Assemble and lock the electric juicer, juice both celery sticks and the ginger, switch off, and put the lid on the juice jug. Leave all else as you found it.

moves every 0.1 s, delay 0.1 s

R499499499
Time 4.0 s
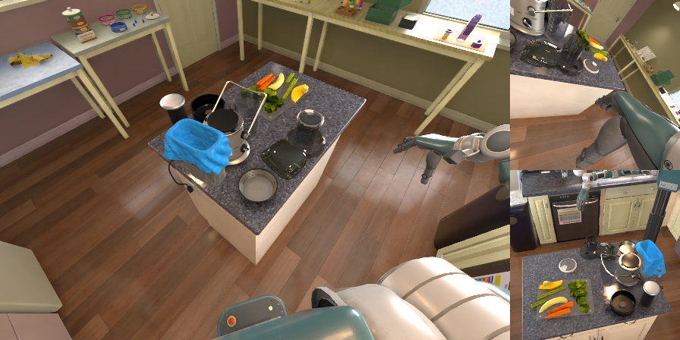C555 R617625343500600501473499596096t515488623i521606624m504606625r487607622l472604602e612591240 E485555

R499494499
R499485499
R499472499
R499458499
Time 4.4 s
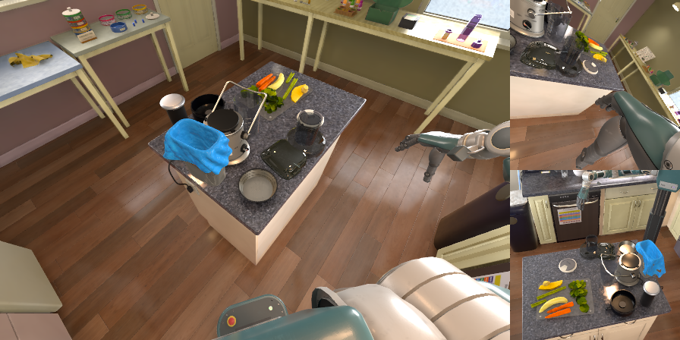C555 R617620342500600501473499596096t515488623i521606624m504606625r487607622l472604602e612591241 E485555

R499457499
R499467499
R499482499
hold
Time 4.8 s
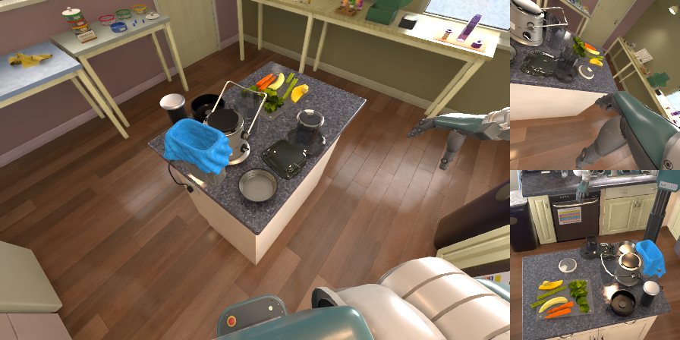C555 R617605342500600501473499596096t515488623i521606624m504606625r487607622l472604602e615587244 E485555

R499498499
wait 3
R498500499
hold
R498499498
hold
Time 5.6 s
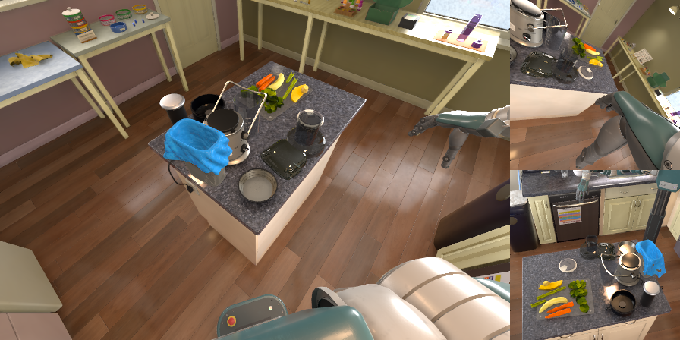C555 R616605342500600501473499596096t515488623i521606624m504606625r487607622l472604602e615586244 E485555

hold
hold
B502503500
B509511501
B518521502
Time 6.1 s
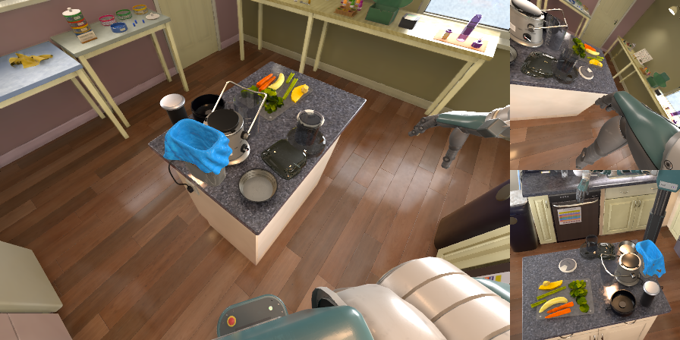C555 R616605342500600501473499596096t515488623i521606624m504606625r487607622l472604602e614586244 E485555

B527532503
B533540504
B538546505
B541549505
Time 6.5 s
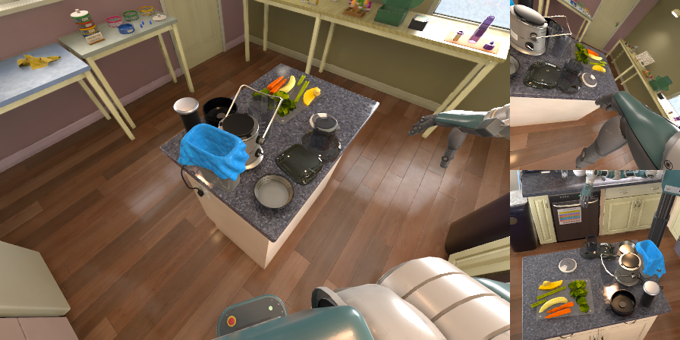C555 R615604342500600501473499596096t515488623i521606624m504606625r487607622l472604602e617586243 E485555

B541549505
B539547505
B535542504
B530535503
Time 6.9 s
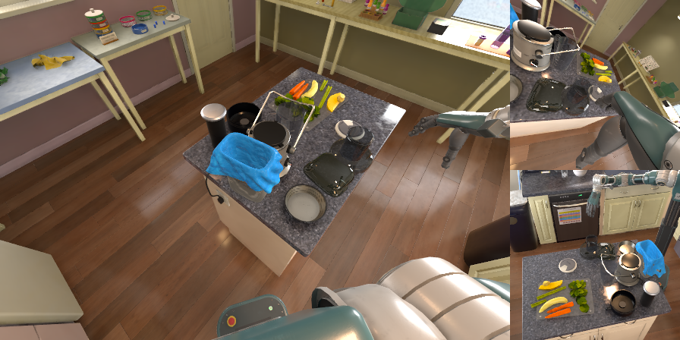C555 R617604342500600500473500596096t515488623i521606624m504606625r487607622l472604602e615586244 E485555

B522526502
B513516502
B506506501
B506503501
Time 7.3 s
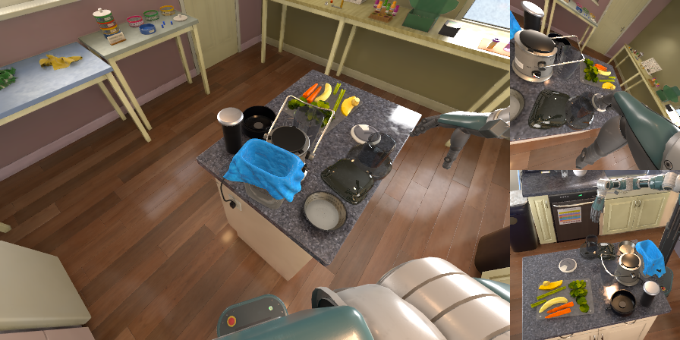C555 R618604342500600500473500596096t515488623i521606624m504606625r487607622l472604602e617586243 E485555

B514506501
B526512502
B538517503
B546521504
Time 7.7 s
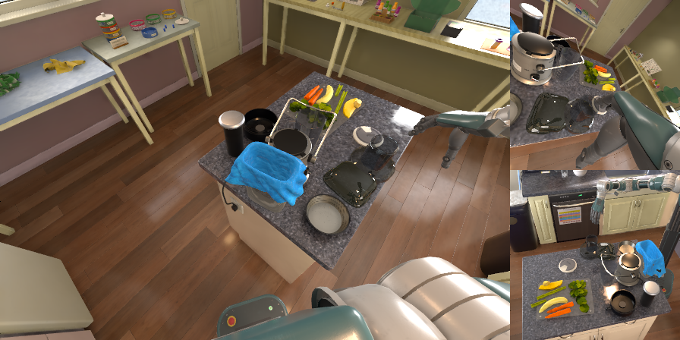C555 R616604343500600501473499596096t515488623i521606624m504606625r487607622l472604602e614586244 E485555

B551523504
B553524504
B553524503
B551523503
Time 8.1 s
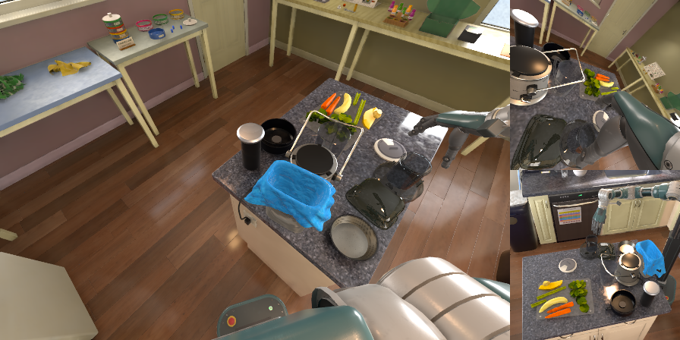C555 R616604342500600501473499596096t515488623i521606624m504606625r487607622l472604602e617586241 E485555

B547522503
B542519503
B534515503
B525511502
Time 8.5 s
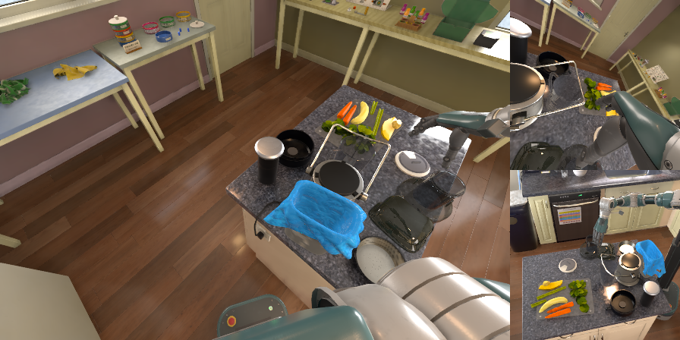C555 R617604342500600500473500596096t515488623i521606624m504606625r487607622l472604602e617586242 E485555

B514506501
hold
hold
hold
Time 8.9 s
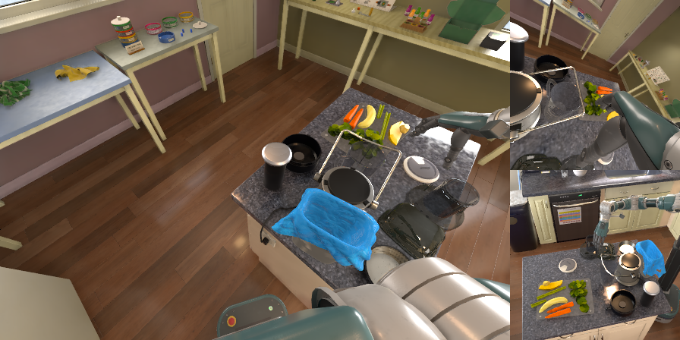C555 R617604341500600501473500596096t515488623i521606624m504606625r487607622l472604602e615586243 E485555

hold
R496499502
hold
hold
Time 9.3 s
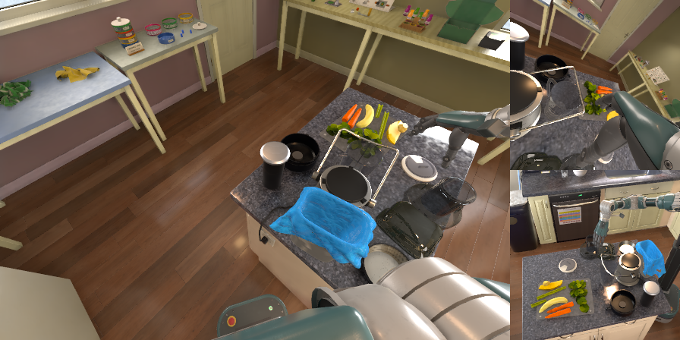C555 R616604342500600501473499596096t515488623i521606624m504606625r487607622l472604602e615586244 E485555

hold
hold
hold
B504503498
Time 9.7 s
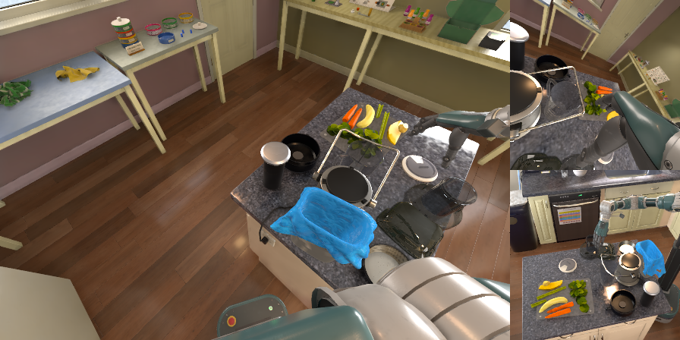C555 R616604342500600501473499596096t515488623i521606624m504606625r487607622l472604602e615586244 E485555

B509508495
B516513491
B521517488
B527521485
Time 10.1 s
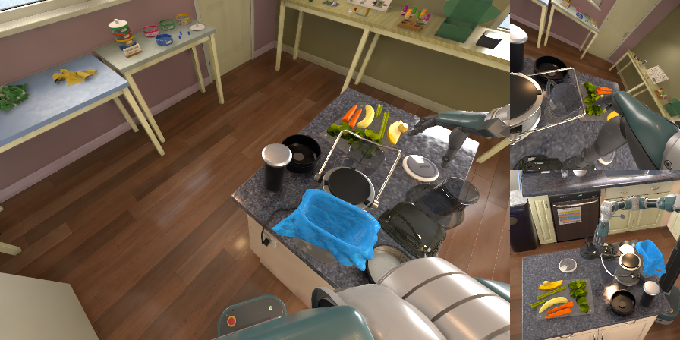C555 R616604342500600501473499596096t515488623i521606624m504606625r487607622l472604602e615586244 E485555

B532525482
B537529480
B541533477
B545535475
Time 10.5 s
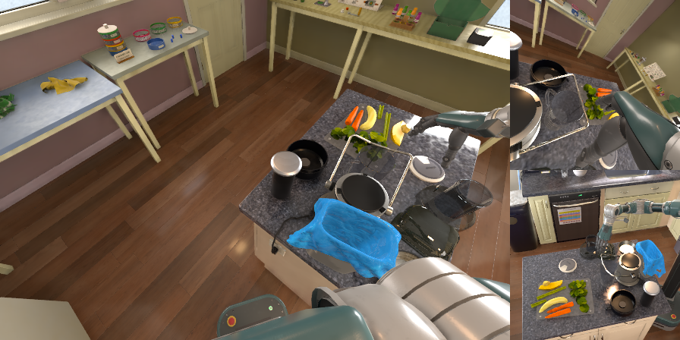C555 R616604342500600501473499596096t515488623i521606624m504606625r487607622l472604602e614586244 E485555

B548538473
B551540472
B554542470
B556543469
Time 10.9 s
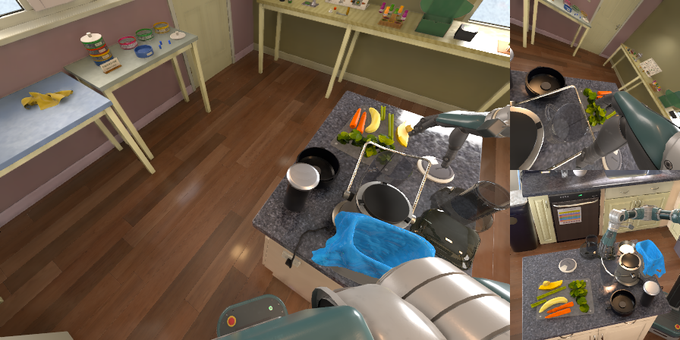C555 R616604342500600501473499596096t515488623i521606624m504606625r487607622l472604602e617586244 E485555

B558544468
B559545468
B559545467
B558545468
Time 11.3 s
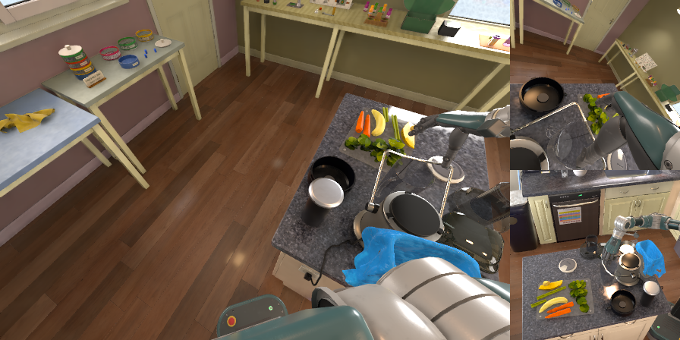C555 R616604342500600501473499596096t515488623i521606624m504606625r487607622l472604602e618586243 E485555

B557544468
B556544469
B554542470
B551540471
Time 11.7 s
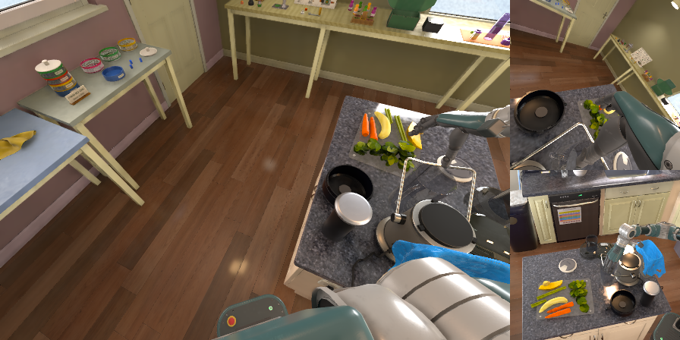C555 R617604342500600501473499596096t515488623i521606624m504606625r487607622l472604602e615586244 E485555

B548537473
B545535475
B541532478
B536528480
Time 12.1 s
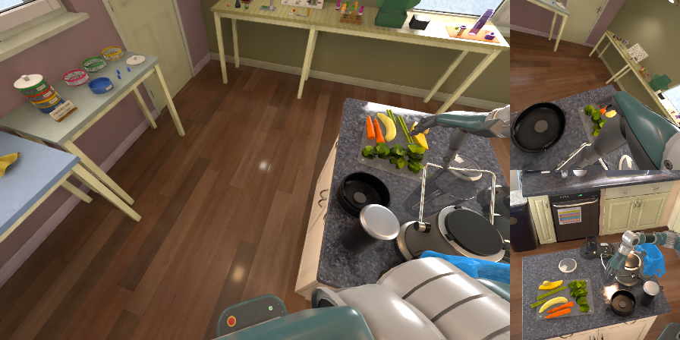C555 R617604342500600501473499596096t515488623i521606624m504606625r487607622l472604602e617586243 E485555

B531524483
B526521485
B520517488
B514512491
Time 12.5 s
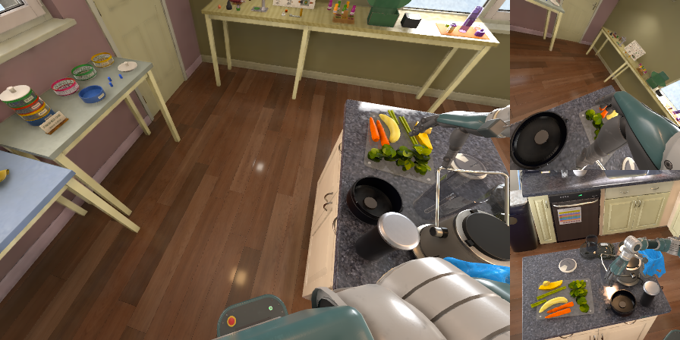C555 R617604342500600501473499596096t515488623i521606624m504606625r487607622l472604602e616586243 E485555

B509507495
hold
hold
hold
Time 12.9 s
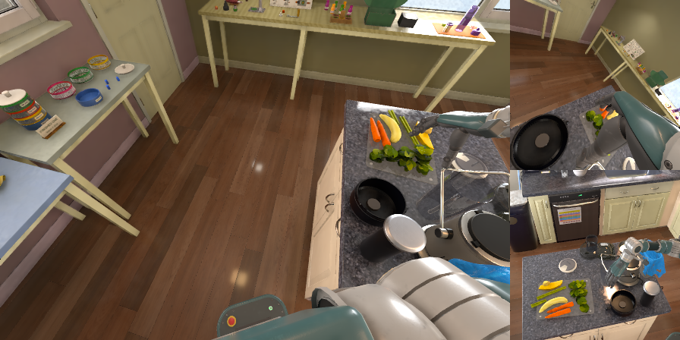C555 R617604342500600501473500596096t515488623i521606624m504606625r487607622l472604602e615586244 E485555

hold
hold
hold
hold
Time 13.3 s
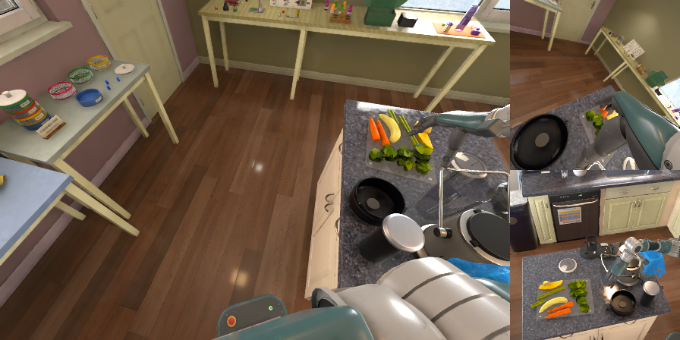C555 R616604342500600501473499596096t515488623i521606624m504606625r487607622l472604602e615586244 E485555

hold
hold
E493498
E471494
E438487
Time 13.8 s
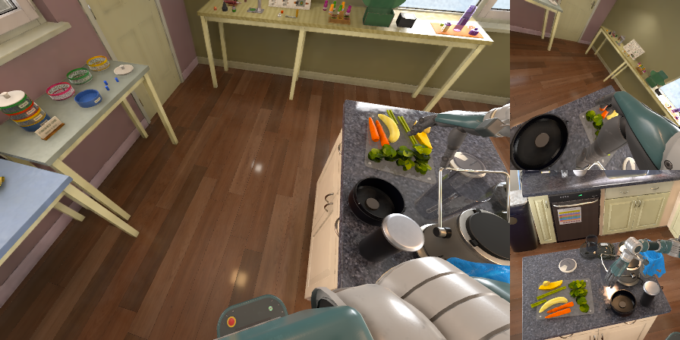C555 R615604344500600501472499596096t515488623i521606624m504606625r487607622l472604602e614586246 E484555

E404480
E376473
E360470
E358469
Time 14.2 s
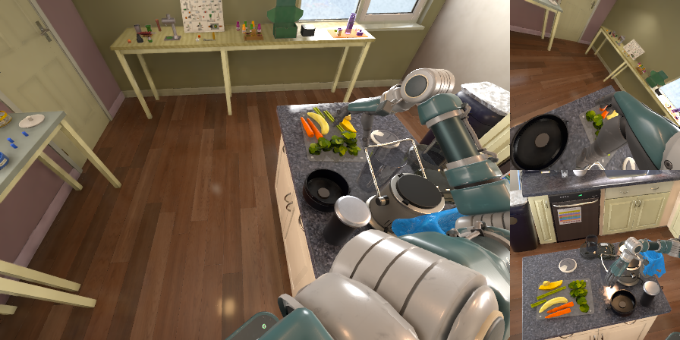C549 R550606383500600501431499572096t515488623i521606624m504606625r487607622l472604602e595588295 E457549

E371472
E396478
E432485
hold
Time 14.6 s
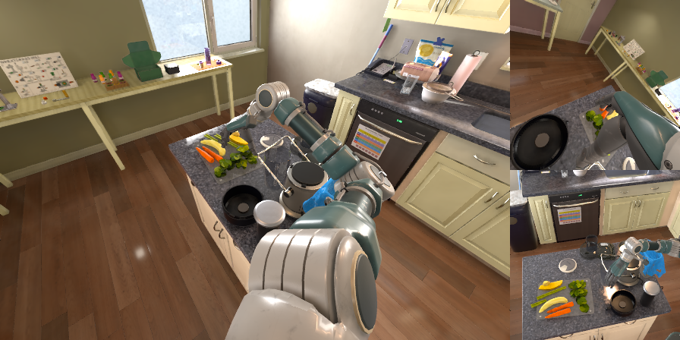C543 R478608388500600500406499535096t515488623i521606624m504606625r487607622l472604602e557590329 E431543

hold
hold
hold
hold
hold
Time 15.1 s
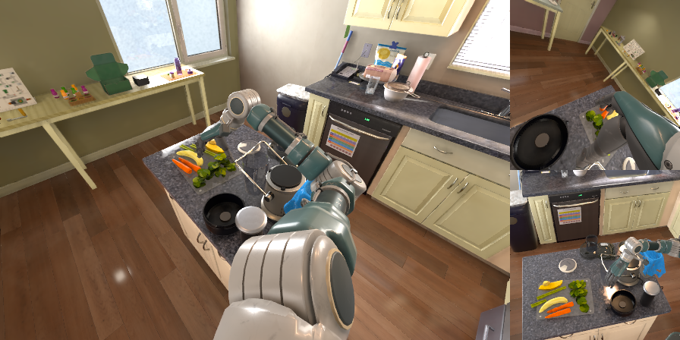C542 R465609386500600500404499527096t515488623i521606624m504606625r487607622l472604602e548591333 E426542

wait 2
Ri501500500r500487501l500497502
Ri502500500m501500500r500460494l502476507
Ri502500500m502500500r502440468l506444494
Rm502500500r503451451l507440465
Rr502478455l504465454
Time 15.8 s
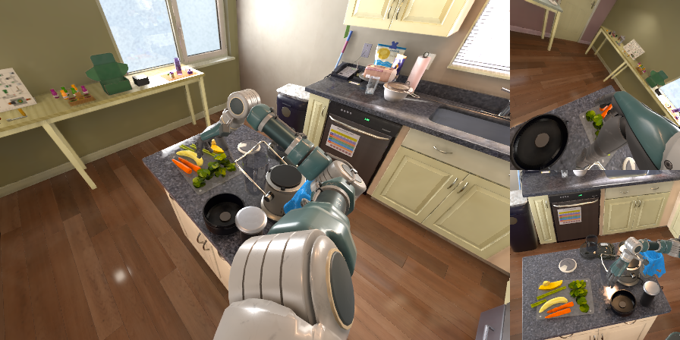C542 R465609386500600500404499527096t515488623i523605624m505606625r487562612l474573609e548591333 E426542

Rr501496477l501493468
hold
Rt500501500i500498501m500499500r500500497l501501495
R500504499500504499500t500504501i500496501m500498500
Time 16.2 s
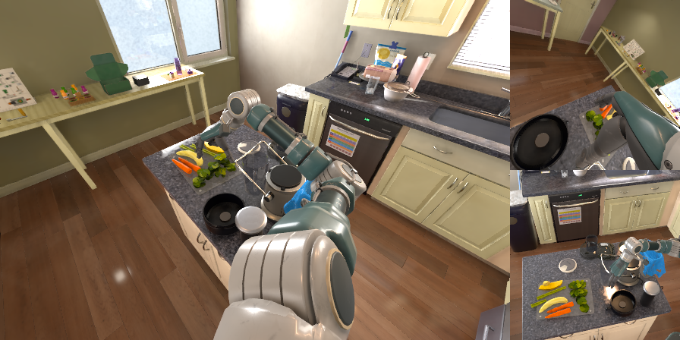C542 R465609386499600500404499527096t515488623i523606624m506606625r490540568l478539563e548591333 E426542

R499511500499509497500t500503501i500497501m500499500
R499516501498513495500t500504501i501497500m500495500
R499517502498515495500t500510502i500496501m500496500l500500499
R499518502498516495500t500501500i501500500m500499500
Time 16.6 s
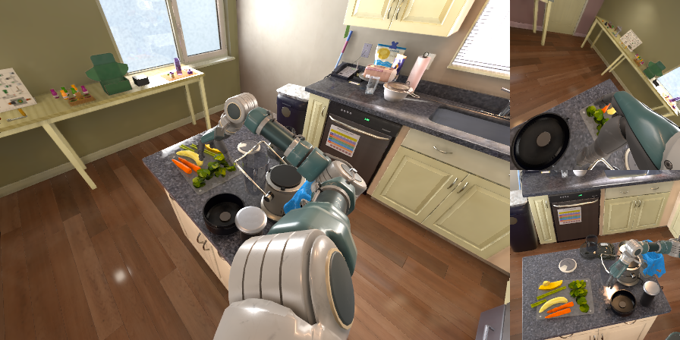C542 R465613386503600499407504538096t515491624i523601625m506604625r490540566l479539560e548590333 E426542

R499518501498515495500t500503500i500496500m500496500
R500518501498515495500t500502499m500495500
R500518502497515496500i500496500m500494500
R499518502497515496500t500504500i500497500m500495500
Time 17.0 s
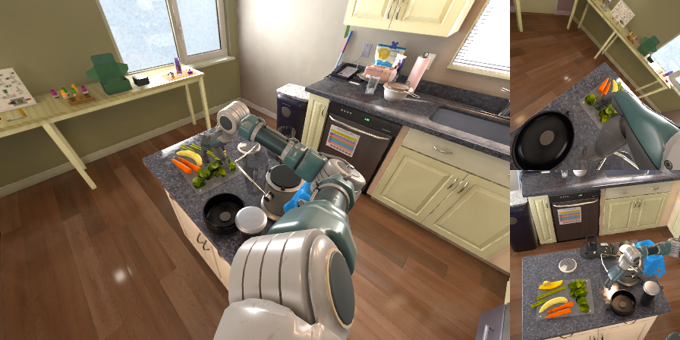C542 R465621387510599494419512557085t515497625i524596626m506598625r490540566l479539559e548590334 E426542

R499517502497515496500t500505500i500495500m500495500
R500517502496515496500t500505500i500497500m500495500e494492507
R500517502496515497500t500505500i500496500m500494500
R500518502496515497500t500505500i500497500m500495500
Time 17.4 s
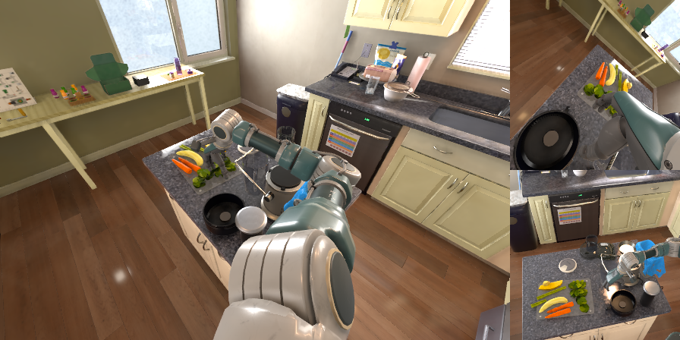C542 R465629389513598485434520573074t515503624i524592626m506592625r490540566l479539559e546588336 E426542

R500518502496515497500t500505500i500496500m500495500
R500517503496515497500t500504500i500492500m500495500
R500518503496515497500t500505500i500490500m500494500
R500518502496515498500i500491500m500495500
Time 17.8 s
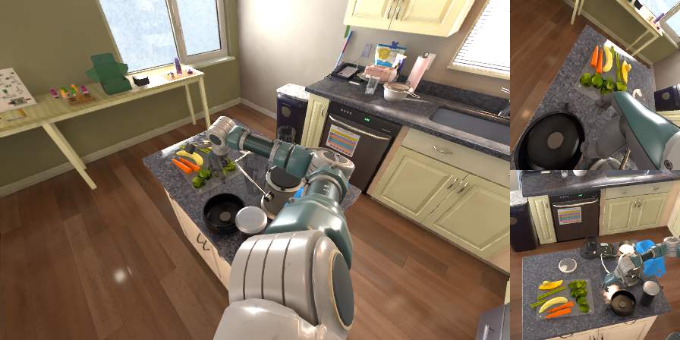C542 R465637390513596476453527584062t515508624i524586626m506585625r490540566l479539559e542586339 E426542

R501518501495515498500t500505500i500496500m500495500e490494507
R501522501495514498500i500495500m500495500
R501526502496513499500t500504500m500495500
R500521501497509499500t500504500m500496500
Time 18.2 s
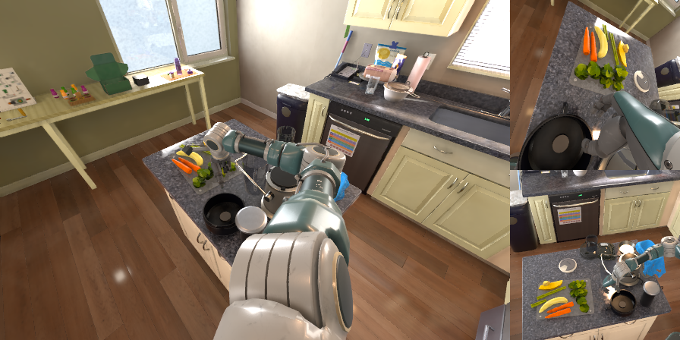C542 R465645391510594467473535590049t515514624i524577626m506579625r490540566l479539559e538583341 E426542

R501509499499504500500t500504500
Rt500505499i500497499m500497499
Rt499500500i500499500m500499500
Rt500501500i500501500
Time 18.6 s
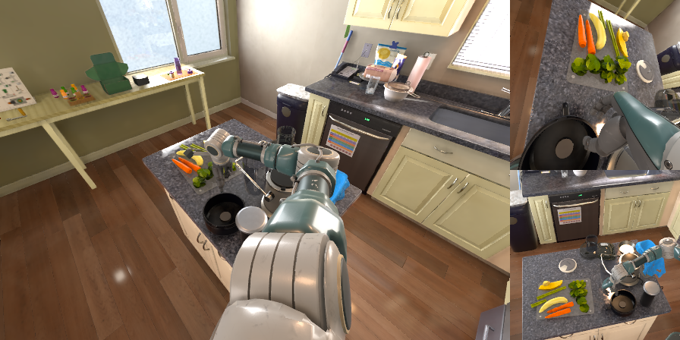C542 R465651391508593463481538591040t515519624i524574626m506574625r490540566l479539559e536584342 E426542

R500499499i500501500
hold
hold
R499508498500497500500
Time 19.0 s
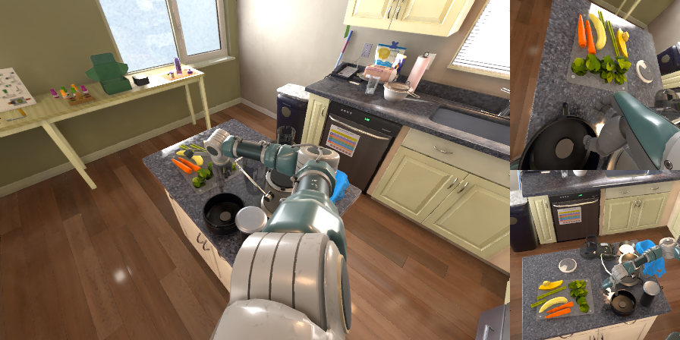C542 R464651391507593463481537591039t515519624i524574625m506574625r490540566l479539559e536584342 E426542

R496520497500494500500
R495527497500493500500
R497526498
R499522498500498500500
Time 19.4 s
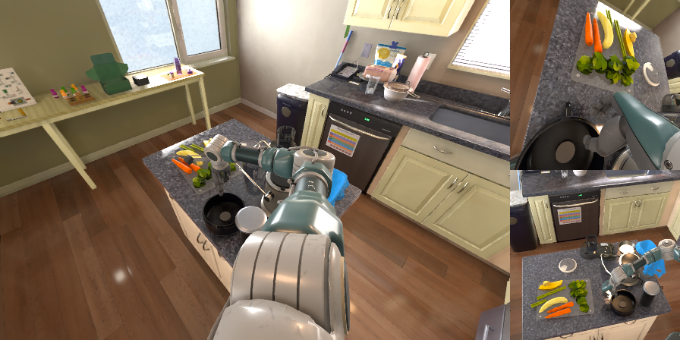C542 R463658391510593464475538589039t515519624i524574625m506574625r490540566l479539559e534587342 E426542

R500517498
R501509498
R501504498
hold
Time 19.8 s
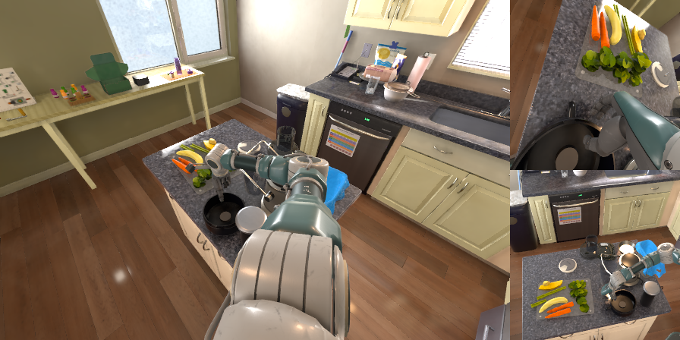C542 R463665391511592464473538588039t515519624i524574625m506574625r490540566l479539559e532591341 E426542

hold
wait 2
R501498499
R502498499
hold
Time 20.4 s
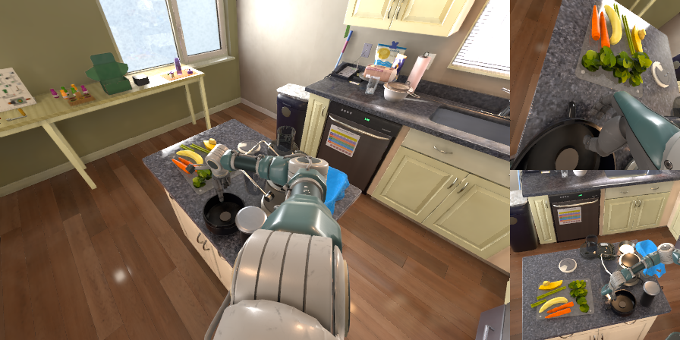C542 R463666391511593464473538589039t515519624i524574625m506574625r490540566l479539559e532591341 E426542

R501498498
hold
hold
Rt500504500i500496500m500496500
Rt500505500i500495500m500495500
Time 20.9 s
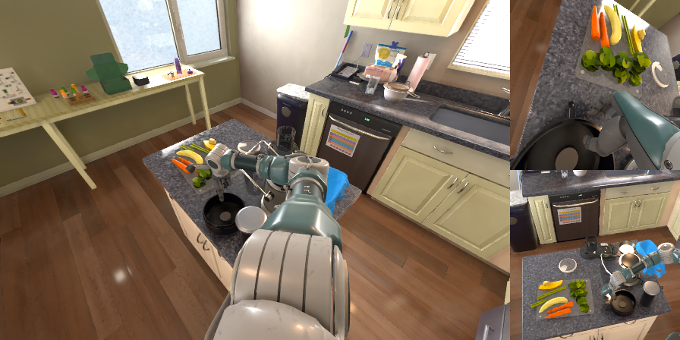C542 R463665391511593464473538589039t515520624i524574625m506574625r490540566l479539559e532591341 E426542

Ri500495500m501495500
Rt500504500i500495500m501495500
Rt500504500i500495500m500495500
Rt500504500i500495500m500495500
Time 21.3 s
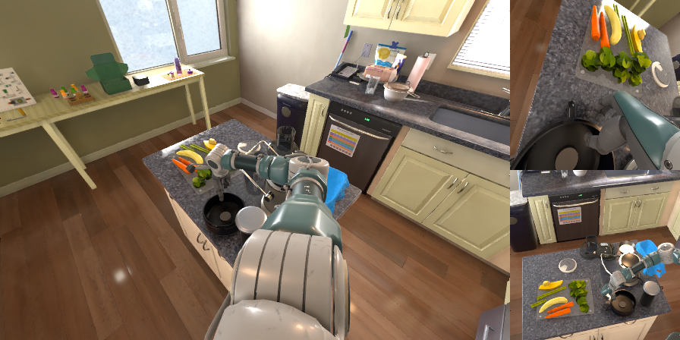C542 R463665391511593464473538589028t515525624i524568625m507568625r490540566l479539559e532591341 E426542

Rt500504500i500495500m500495500
Rt500504500i500495500m500495500
Rt500504500i500495500m500495500
Rt500504500i500495500m500495500
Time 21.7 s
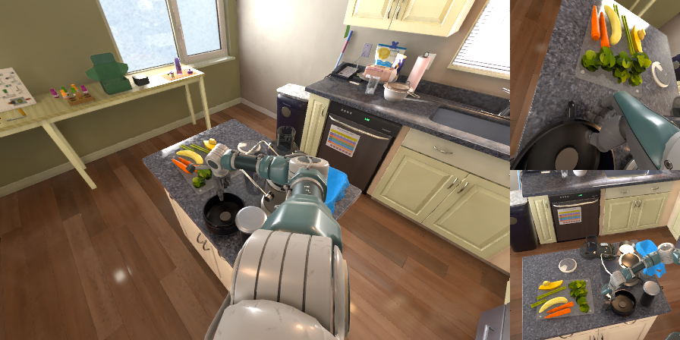C542 R463665391511593464473538589017t515529624i524561625m506561625r490540566l479539559e532591341 E426542

Rt500504500i500495500m500495500
Rt500504500i500494500m500494500
Rt499504500i500494500m500500499
Rt500501499i500497499m500499499
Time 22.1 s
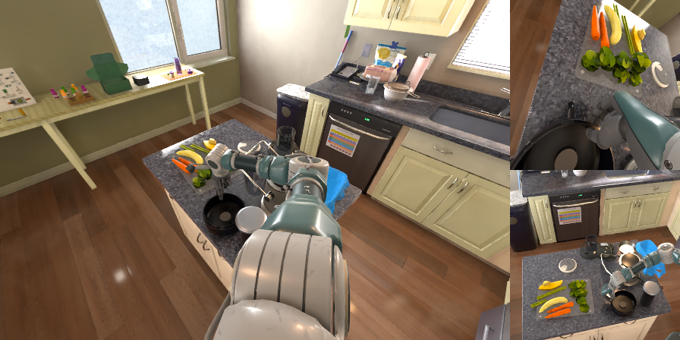C542 R463665391511593464473538589006t516534624i524555626m507555626r490540566l479539559e532591341 E426542

Rt500508498i499497498m499496498r500501499
Rt501514495i498494497m499493497r500500497l500500497
Rt502517494i498492497m499492497r500500497l501500497
Ri498492497r500500497
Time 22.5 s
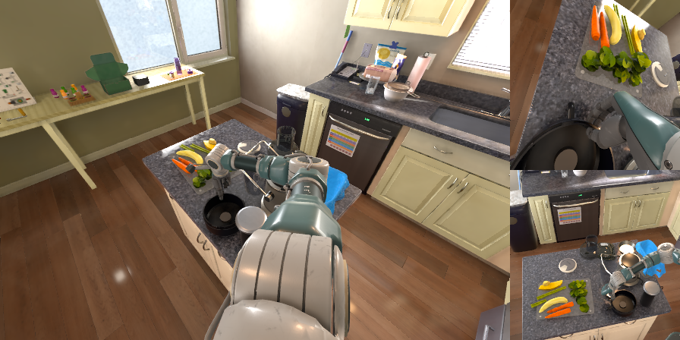C542 R463665391511593464473538589004t515535624i524554625m506554625r490540565l479539558e532591341 E426542

Rr500500497l501501498
Rl501501498
Rr500500497l500500498
R501497499l500500498
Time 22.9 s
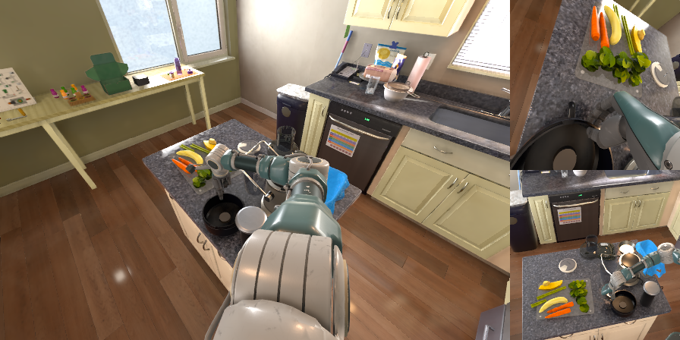C542 R463665391511593464473537589003t515536624i524554625m506554625r490540561l479540555e532591341 E426542

R501489499r500501497l500500498
R502478498
R503464498m500492496r500501498l500501498
R504453499
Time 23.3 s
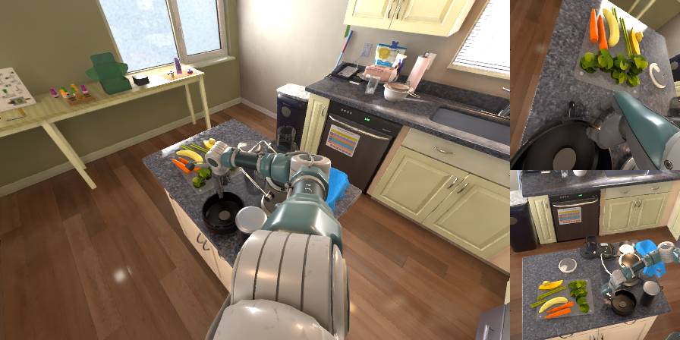C542 R463660391511593464473537589003t516536624i524554625m506554625r490541558l479540553e535586341 E426542

R504446500
R506443500t501515495r500501499l500501499
R508443500
R510443501
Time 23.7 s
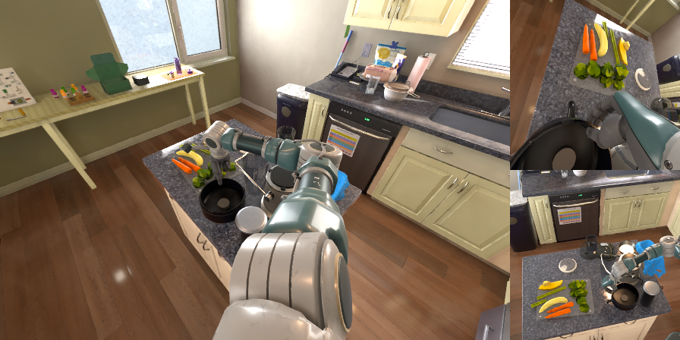C542 R464641392511593465473537589003t516536624i524554625m506554625r490541557l478541551e537581342 E426542

R512443502r499502500
R514444504
R518447505
R526454507e502493501
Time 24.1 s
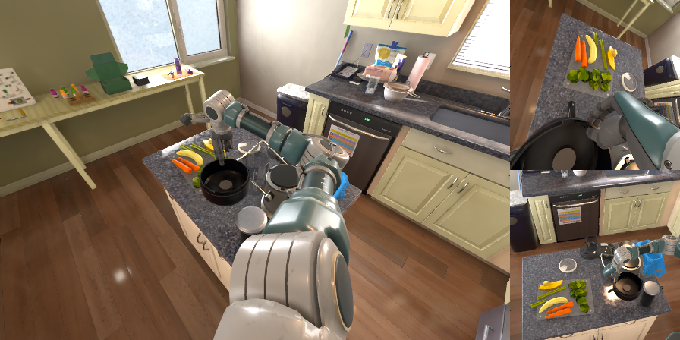C542 R469617393510593465473537589003t516535624i524554625m506554625r490543556l478542551e539580342 E426542

R538468511
R548483515
R552494517497498499500
R553500517496497498500
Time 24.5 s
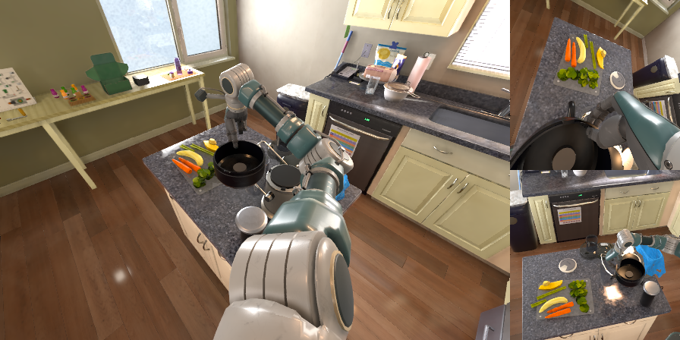C542 R484603398510593464473537589003t516535624i524554625m506554625r490543556l478542551e541581341 E426542

R552505517497497498500
R552508516497497499500
R552509516497497498500e506495499
R547510515497497498500e505491501
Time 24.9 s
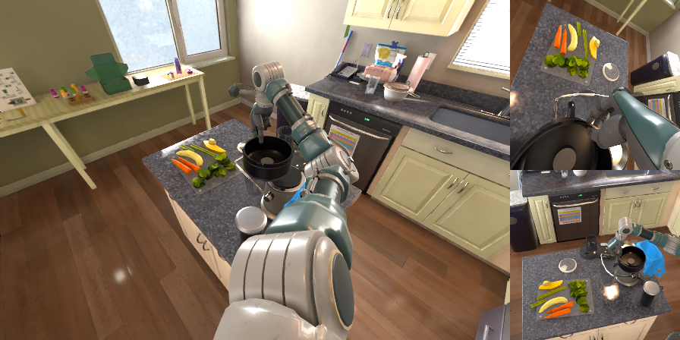C542 R506605406513591461470541586003t516535624i524554625m506554625r490543556l478542551e544584338 E426542

R531514510
R514518504499499499500
R503518500
R499514498
